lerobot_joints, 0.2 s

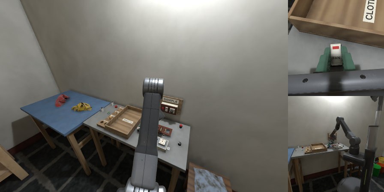R joints 13 54 79 53 62 56, 586 3 45, 13 70 -71, 98 -19 0, 21. Torso joints 470. Base. Camera -76 -5 720, 88 -4 -47, -4 -100 0
{"j1.pos": 12.7, "j2.pos": 54.1, "j3.pos": 78.5, "j4.pos": 53.0, "j5.pos": 62.4, "j6.pos": 55.8, "grip.pos": 19, "t1.pos": 469.6, "forward.pos": 0.0, "left.pos": 0.0, "turn_left.pos": 0.0}

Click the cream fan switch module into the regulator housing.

{"j1.pos": 12.9, "j2.pos": 49.7, "j3.pos": 80.6, "j4.pos": 52.7, "j5.pos": 61.8, "j6.pos": 60.2, "grip.pos": 9, "t1.pos": 469.7, "forward.pos": 0.1, "left.pos": 0.1, "turn_left.pos": 0.0}
